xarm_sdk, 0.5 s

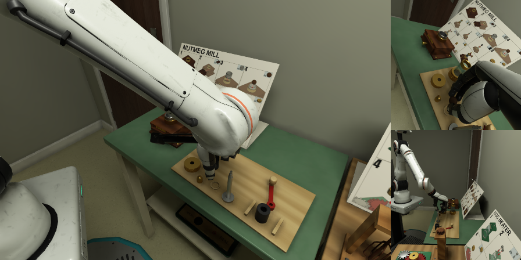R 529 -25 72, 1 0 -100, 54 84 0, 14, tips 21 49 176, 34 84 178, 9 85 177, -14 57 90, -30 56 81. Base. Camera 330 -362 513, 33 72 -61, 90 -43 -2
arm.set_servo_cartesian([529.4, -25.1, 72.5, 179.9, 0.4, 147.6])
arm.set_gripper_position(90)
arm.move_thumb(21.3, 48.7, 176.5)
arm.move_index(33.6, 84.2, 177.9)
arm.move_middle(9.0, 84.6, 177.5)
arm.move_ring(-14.1, 57.0, 89.6)
arm.move_little(-30.1, 56.1, 80.7)
base.move(0.0, 0.0, 0.0)

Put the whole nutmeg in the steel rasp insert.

arm.set_servo_cartesian([517.8, 97.0, 123.7, 180.1, 0.1, 154.6])
arm.set_gripper_position(0)
arm.move_thumb(22.3, 57.6, 174.3)
arm.move_index(32.8, 80.3, 176.7)
arm.move_middle(8.7, 81.1, 176.0)
arm.move_ring(-13.9, 58.5, 82.4)
arm.move_little(-30.0, 58.2, 74.9)
base.move(0.0, -0.2, 0.0)
